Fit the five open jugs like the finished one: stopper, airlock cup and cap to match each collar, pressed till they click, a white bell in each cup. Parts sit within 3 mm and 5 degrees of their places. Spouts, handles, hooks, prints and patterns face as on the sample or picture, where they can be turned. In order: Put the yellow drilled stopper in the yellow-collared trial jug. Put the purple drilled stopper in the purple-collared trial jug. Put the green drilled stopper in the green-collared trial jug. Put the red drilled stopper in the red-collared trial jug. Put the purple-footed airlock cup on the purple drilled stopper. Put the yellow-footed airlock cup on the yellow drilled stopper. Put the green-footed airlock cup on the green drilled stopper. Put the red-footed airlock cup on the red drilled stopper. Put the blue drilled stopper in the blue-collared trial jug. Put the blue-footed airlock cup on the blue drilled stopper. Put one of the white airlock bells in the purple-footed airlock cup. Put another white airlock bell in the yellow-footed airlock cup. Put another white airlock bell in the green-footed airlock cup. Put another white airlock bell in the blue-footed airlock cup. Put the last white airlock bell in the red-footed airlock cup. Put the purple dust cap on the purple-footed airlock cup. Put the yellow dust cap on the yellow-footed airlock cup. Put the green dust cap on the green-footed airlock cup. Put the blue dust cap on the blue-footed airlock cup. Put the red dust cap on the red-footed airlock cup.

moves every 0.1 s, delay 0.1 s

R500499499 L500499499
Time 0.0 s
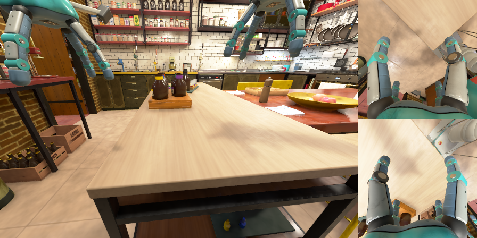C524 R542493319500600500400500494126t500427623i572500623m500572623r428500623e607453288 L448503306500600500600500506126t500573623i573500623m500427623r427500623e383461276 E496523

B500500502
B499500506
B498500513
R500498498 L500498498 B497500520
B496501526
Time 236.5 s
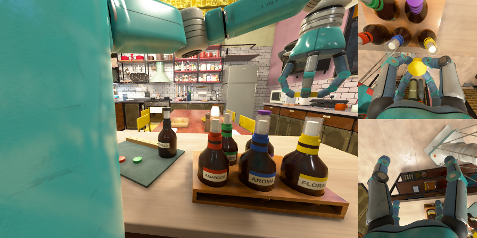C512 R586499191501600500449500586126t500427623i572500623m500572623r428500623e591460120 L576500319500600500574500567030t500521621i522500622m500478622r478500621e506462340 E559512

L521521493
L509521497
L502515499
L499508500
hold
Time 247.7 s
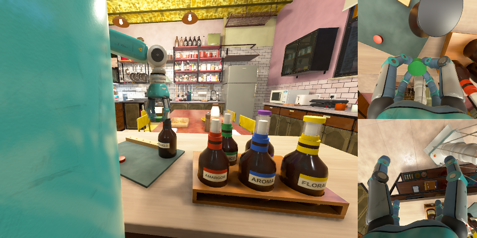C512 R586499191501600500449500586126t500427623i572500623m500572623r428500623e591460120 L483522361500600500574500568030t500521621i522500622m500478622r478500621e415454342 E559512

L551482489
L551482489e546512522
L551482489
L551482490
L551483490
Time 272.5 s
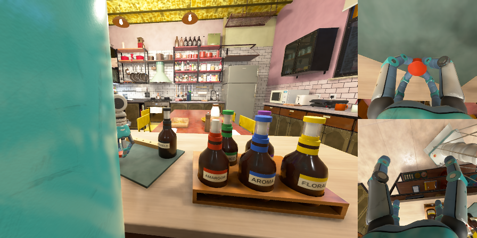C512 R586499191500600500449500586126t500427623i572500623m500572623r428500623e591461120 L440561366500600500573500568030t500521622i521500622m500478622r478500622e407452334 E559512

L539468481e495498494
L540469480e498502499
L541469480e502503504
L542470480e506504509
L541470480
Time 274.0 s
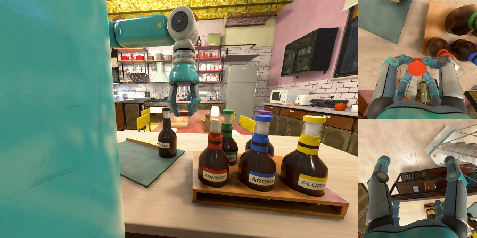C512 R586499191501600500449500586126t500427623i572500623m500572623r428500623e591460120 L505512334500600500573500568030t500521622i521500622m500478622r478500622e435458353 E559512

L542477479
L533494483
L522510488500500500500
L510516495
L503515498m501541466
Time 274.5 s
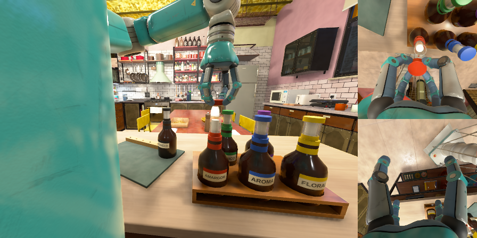C512 R586499191500600500449500586126t500427623i572500623m500572623r428500623e591460120 L524506324500600500573500568030t500521622i521500622m500478622r478500622e459458356 E559512

L499508499
L499502500
hold
hold
L499499504
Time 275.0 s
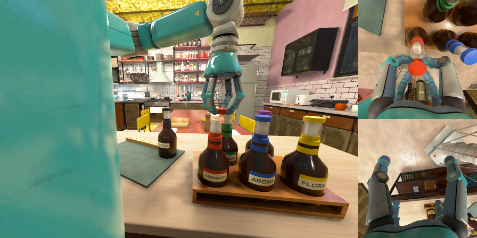C512 R586499191500600500449500586126t500427623i572500623m500572623r428500623e591460120 L525510324500600500573500568030t500521622i521500622m500478622r478500622e460460357 E559512

L499500509
L500502512m501541466r540500470
L500503512m501541466
L500502509m501541466
L500502506m501541466
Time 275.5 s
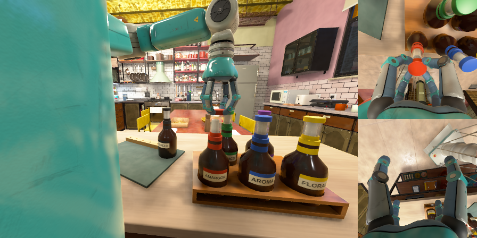C512 R586499191500600500449500586126t500427623i572500623m500572623r428500623e591460120 L525512329500600500573500568030t500521622i521500622m500478622r478500622e458461357 E559512

L500502502m501541466
L499503500m501541466
L499504499m501541466
L499504500m501541466
L500502500m501541466
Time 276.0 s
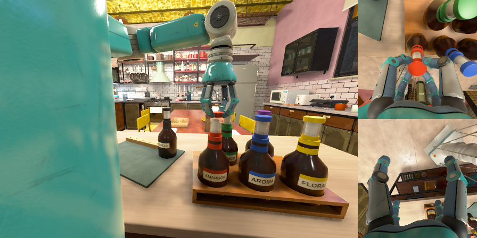C512 R586499191500600500449500586126t500427623i572500623m500572623r428500623e591460120 L525514330500600500573500568030t500521622i521500622m500478622r478500622e458461357 E559512

Lm501541466
L499499499m502541466
Lm502541466
L499500500m502541466
L499503500m502541466
L499506499m502541466
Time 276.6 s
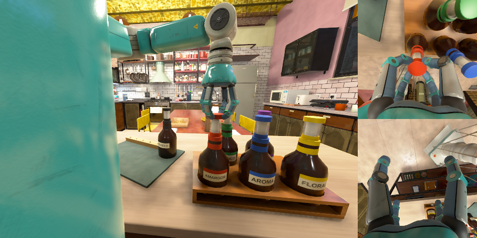C512 R586499191500600500449500586126t500427623i572500623m500572623r428500623e591460120 L525515330500600500573500568030t500521622i521500622m500478622r478500622e458462357 E559512

L499508499m502541466
L499510500t500470480m502541466
L499513500m502541467
L499514500m500541468r540500468
L499514500
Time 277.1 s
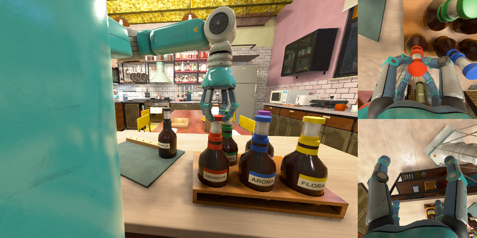C512 R586499191501600501449500586126t500427623i572500623m500572623r428500623e591461120 L525516330501600501573498568030t500521622i521500621m500478621r478500621e458463358 E559512

L499514500
hold
L499514500
L499513500t500476486i467500479m500534479r533500479
L499506500t500491496i487500495m500513495r513500495
L499499500t500501500i500500501m500500501r500500501
L499499500t500502500i501500500m500499500r499500500
L499499500t500503500i502500500m500498500r498500500
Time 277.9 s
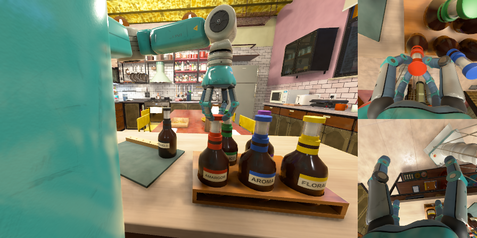C512 R586499191500600500449500586126t500427623i572500623m500572623r428500623e591460120 L525516330500600500573500568033t500523622i523500622m500476622r476500622e458462357 E559512

Lt500503499i503500499m500497499r497500499
Lt500507500i507500500m500493500r493500500
L500494500t500507501i507500501m500493501r492500501
L500487500r495500501
L501478500
L502471500i502500501e502488497
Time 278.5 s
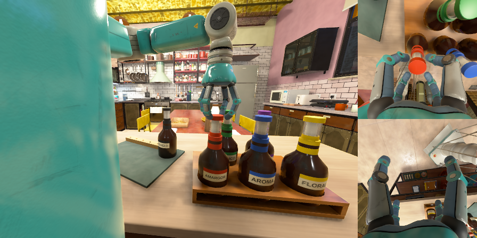C512 R586499191500600500449500586126t500427623i572500623m500572623r428500623e591460120 L525513330500600500573500568049t500531622i530500622m500469623r469500623e458462357 E559512

L508464503e508486496
L514461506
L518467506
L518475507
L515483506
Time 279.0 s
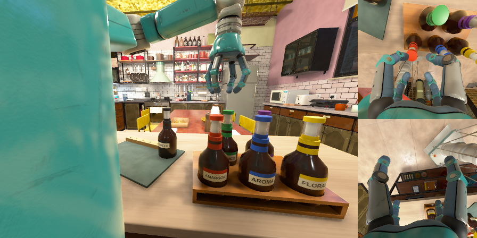C512 R586499191500600500449500586126t500427623i572500623m500572623r428500623e591460120 L531496332500600500573500568050t500532623i532500623m500468623r468500623e463456355 E559512

L510489504
L505494501
L501497500
hold
hold
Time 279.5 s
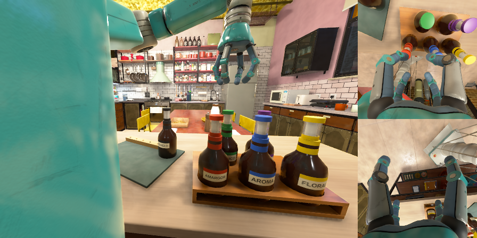C512 R586499191500600500449500586126t500427623i572500623m500572623r428500623e591460120 L536491334500600500574500568050t500532623i532500623m500468623r468500623e468455354 E559512

hold
hold
hold
L498500500
hold
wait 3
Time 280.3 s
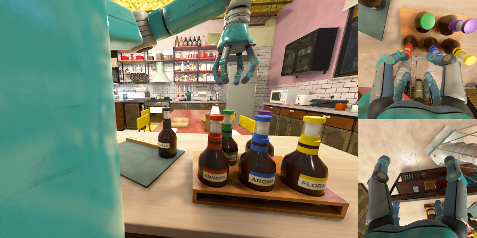C512 R586499191500600500449500586126t500427623i572500623m500572623r428500623e591460120 L535491334500600500573500568050t500532623i532500623m500468623r468500623e468455354 E559512

hold
hold
hold
hold
hold
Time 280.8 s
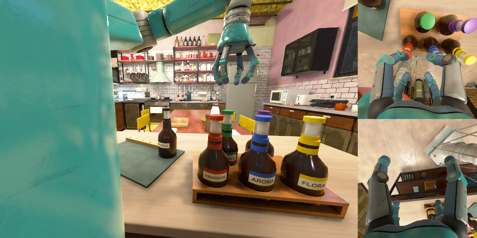C512 R586499191500600500449500586126t500427623i572500623m500572623r428500623e591460120 L535491334500600500573500568050t500532623i532500623m500468623r468500623e468455354 E559512

done
